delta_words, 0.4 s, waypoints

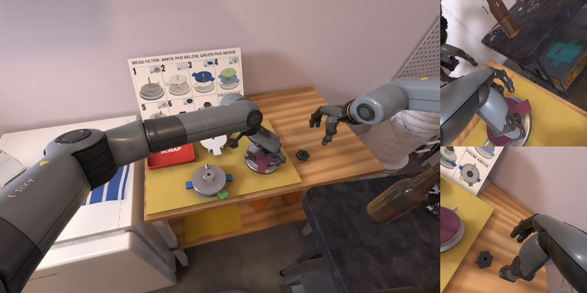R 330 491 473, 0 100 0, -9 0 100, 64, tips 17 7 124, 27 87 125, 6 87 125, -13 40 66. L 139 544 393, -1 100 0, -99 -1 15, 27, tips 17 -16 108, 27 -76 109, 6 -44 75, -13 -40 67. Base. Head -5 50. Camera 627, 0 77 64, 100 0 0

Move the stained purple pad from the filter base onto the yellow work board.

R left 1 tipaway 0 open 1t500500500i500501500m500500500r500500500 L down 38 near 2 ccw 1 open 1t500500500i500500500m500500500r500500500 B500500500 E500499
